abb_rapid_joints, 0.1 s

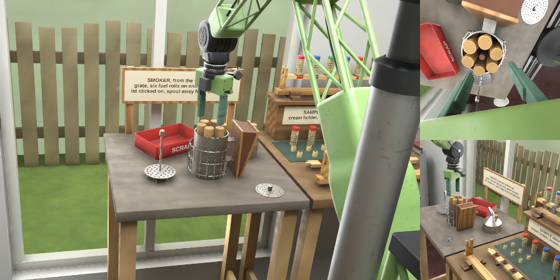R joints -9 32 99 0 49 -111, 833 117 192, 0 0 -100, -87 -49 0, 72. Torso joints 575. Base. Camera -445 497 681, 88 -27 -39, -25 -96 9
MoveAbsJ [-8.7,31.7,98.9,-0.4,49.4,-110.7], vmax, fine, tool0;
g_MoveTo 72.1;
Set_torso [574.7];
Set_base [0.0,0.0,0.0];

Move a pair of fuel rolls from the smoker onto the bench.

MoveAbsJ [-9.3,32.2,97.9,0.0,49.4,-110.9], vmax, fine, tool0;
Set_base [0.1,0.0,0.0];
